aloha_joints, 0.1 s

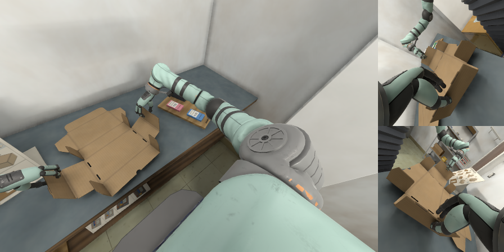R joints 50 40 -23 71 121 -103 -33, 545 -202 124, 0 8 -100, 4 100 8, 20, tips 13 23 105, 18 56 105, 3 56 105. L joints 35 52 -24 103 111 -82 -31, 474 190 126, 18 -9 -98, -7 99 -10, 20, tips 13 -23 105, 18 -56 105, 4 -55 105. Torso joints 270. Base. Camera 102 -53 591, 43 -45 -79, -66 -75 7
[0.607, 0.900, -0.420, 1.801, 1.934, -1.428, -0.537, 0.25, 0.013, -0.023, 0.105, 0.018, -0.056, 0.105, 0.004, -0.055, 0.105, 0.880, 0.697, -0.408, 1.243, 2.120, -1.804, -0.573, 0.25, 0.013, 0.023, 0.105, 0.018, 0.056, 0.105, 0.003, 0.056, 0.105, 0.270, 0.000, 0.000, 0.000]

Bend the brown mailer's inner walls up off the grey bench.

[0.498, 0.870, -0.393, 1.999, 1.700, -1.349, -0.495, 0.24, 0.013, -0.024, 0.104, 0.018, -0.056, 0.106, 0.004, -0.056, 0.105, 1.007, 0.581, -0.463, 1.060, 2.024, -1.785, -0.610, 0.23, 0.013, 0.025, 0.105, 0.018, 0.056, 0.106, 0.003, 0.056, 0.105, 0.270, 0.000, 0.000, 0.000]
